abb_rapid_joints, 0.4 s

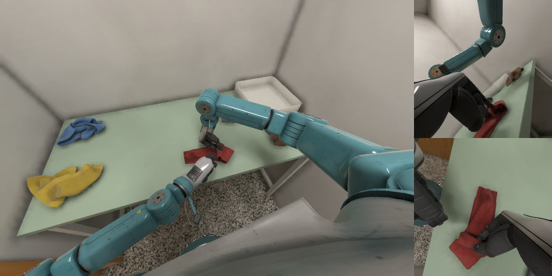R joints 59 30 -62 89 57 -98 0, 445 -202 837, -43 -49 -76, 50 57 -66, 1, tips 15 35 126, 20 52 126, 4 50 126. L joints 34 19 -78 105 -30 -21 61, 366 -150 868, 35 -61 -71, -35 61 -71, 0, tips 21 -44 80, 18 -45 124, 6 -44 75. Torso joints 308. Base. Head -22 52. Camera 137 -28 1356, 57 -23 -79, -38 -93 0
T_ROB_R: MoveAbsJ [58.6,30.0,-62.0,88.5,57.1,-98.4,0.1], vmax, fine, tool0;
T_ROB_R: g_MoveTo 1.2;
T_ROB_R: Set_thumb [15.0,34.7,125.6];
T_ROB_R: Set_index [19.7,51.7,126.0];
T_ROB_R: Set_middle [3.8,50.2,126.1];
T_ROB_L: MoveAbsJ [33.8,18.7,-78.0,105.2,-30.0,-20.9,60.8], vmax, fine, tool0;
T_ROB_L: g_MoveTo 0.0;
T_ROB_L: Set_thumb [21.4,-44.0,80.2];
T_ROB_L: Set_index [17.9,-45.0,123.6];
T_ROB_L: Set_middle [6.2,-43.6,74.6];
Set_torso [308.1];
Set_base [0.0,0.0,0.0];
Set_head [-22.0,52.1];

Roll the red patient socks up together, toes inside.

T_ROB_R: MoveAbsJ [57.9,30.9,-61.9,90.9,57.1,-96.2,-2.6], vmax, fine, tool0;
T_ROB_R: g_MoveTo 0.0;
T_ROB_R: Set_thumb [17.1,60.9,115.5];
T_ROB_R: Set_index [19.4,37.2,119.7];
T_ROB_R: Set_middle [4.7,41.7,121.9];
T_ROB_L: Set_thumb [21.4,-44.4,79.9];
T_ROB_L: Set_index [17.4,-45.6,124.0];
T_ROB_L: Set_middle [6.4,-43.6,75.2];
Set_base [0.1,-0.1,0.0];
Set_head [-21.9,52.1];
